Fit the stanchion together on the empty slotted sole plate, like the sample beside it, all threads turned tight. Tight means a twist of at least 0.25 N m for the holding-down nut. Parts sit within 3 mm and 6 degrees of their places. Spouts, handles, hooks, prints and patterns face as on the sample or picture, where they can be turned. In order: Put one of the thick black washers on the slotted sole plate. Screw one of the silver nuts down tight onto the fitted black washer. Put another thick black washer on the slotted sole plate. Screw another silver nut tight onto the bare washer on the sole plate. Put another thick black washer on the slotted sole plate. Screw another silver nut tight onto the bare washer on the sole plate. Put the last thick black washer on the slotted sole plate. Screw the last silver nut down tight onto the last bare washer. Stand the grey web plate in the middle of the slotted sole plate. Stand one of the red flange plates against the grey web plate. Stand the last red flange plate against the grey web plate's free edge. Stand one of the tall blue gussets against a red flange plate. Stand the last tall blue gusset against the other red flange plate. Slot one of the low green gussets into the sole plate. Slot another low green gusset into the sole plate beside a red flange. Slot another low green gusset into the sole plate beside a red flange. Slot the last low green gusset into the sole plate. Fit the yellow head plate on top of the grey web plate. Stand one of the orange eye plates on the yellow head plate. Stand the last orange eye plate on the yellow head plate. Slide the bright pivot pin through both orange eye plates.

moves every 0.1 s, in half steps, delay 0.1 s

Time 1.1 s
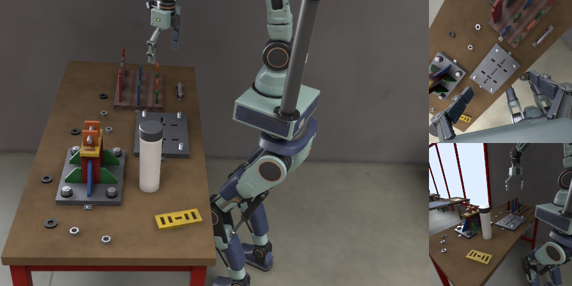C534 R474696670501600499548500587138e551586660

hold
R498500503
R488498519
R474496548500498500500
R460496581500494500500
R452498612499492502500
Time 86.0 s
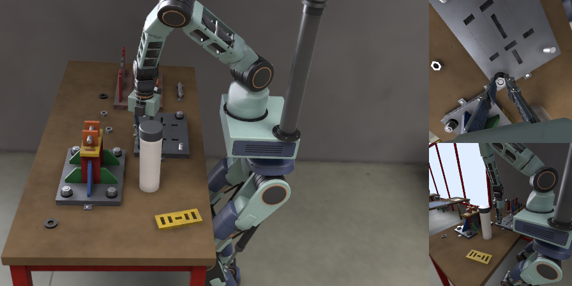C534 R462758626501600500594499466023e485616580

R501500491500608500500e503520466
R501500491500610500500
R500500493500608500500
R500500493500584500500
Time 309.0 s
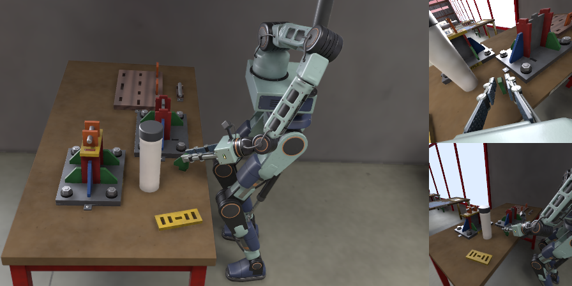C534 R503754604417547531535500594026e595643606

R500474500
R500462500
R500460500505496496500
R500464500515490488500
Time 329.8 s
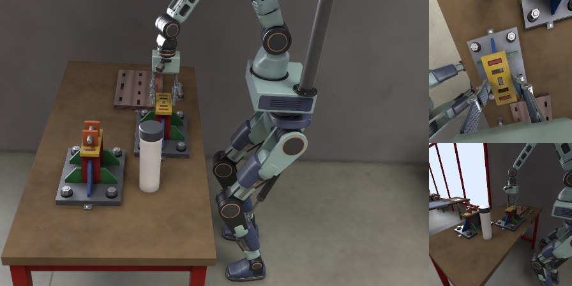C534 R477731654500600499400500492057e528595683

hold
hold
hold
R500496500500500500460
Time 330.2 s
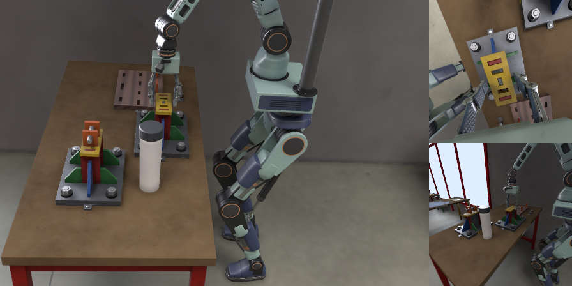C534 R477731654500600499400500492071e527595683

R499478502500500500460
R500458507500502500460
R497460531500506500463
R489474557500510500500
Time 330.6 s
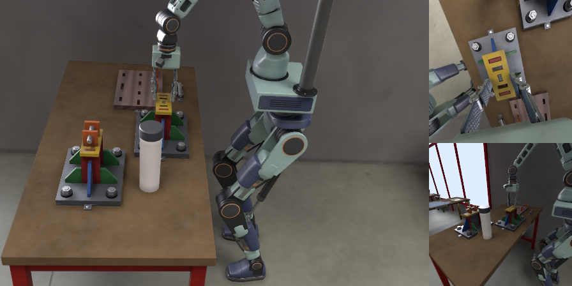C534 R477726656500600499400500493044e531594684

R486490586
R485498602
R485510609500498500500
R484520611500496500500
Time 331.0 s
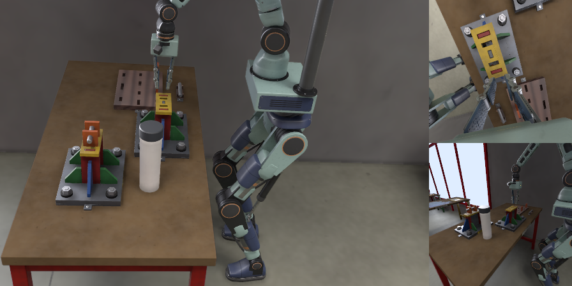C534 R473724675500600499400500496026e534592690

R483530608502494501500
R483532605503492499500
R484534604503490499500
R484536606502490501500
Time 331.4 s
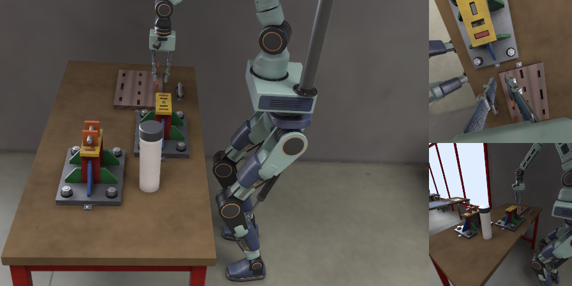C534 R470730698501600499400501491026e530595700

R484538606
R485538602502500501500
R484536592502506501500
R488532575502508501500
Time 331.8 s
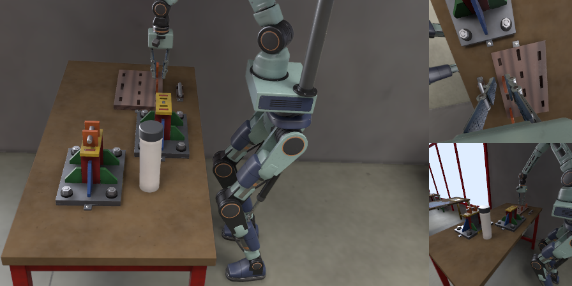C534 R466738720500600499401500488026e524601712

R493524545502506501500
R498520522
R500510507502502501500
hold
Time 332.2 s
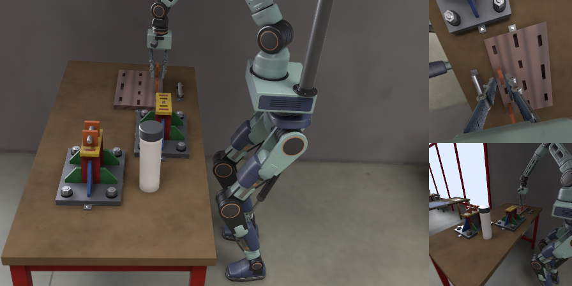C534 R465744729500600499400500492026e521606718

hold
hold
hold
R498510499
R497522498502498501500
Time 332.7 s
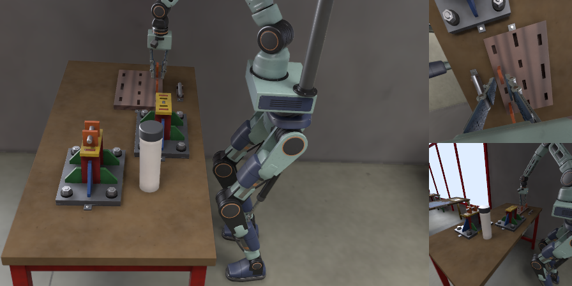C534 R465744729500600500400500493026e521606718

R497542498
R498550499
R500538500
R500516500500500500500
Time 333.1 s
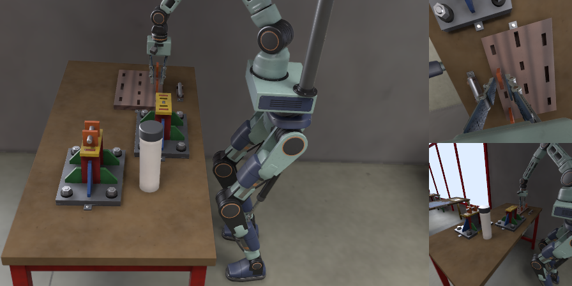C534 R464751728500600500400500492026e516610719

hold
hold
R499500502500500500474
hold
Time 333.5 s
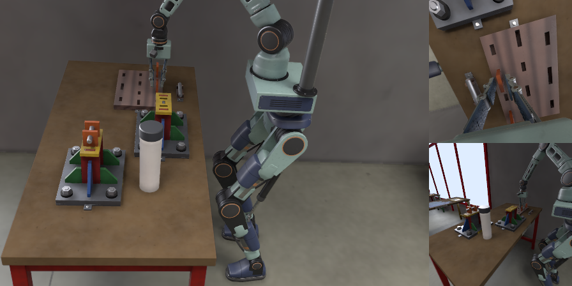C534 R464753728500600500400500492026e515612719

R500500500
hold
hold
hold
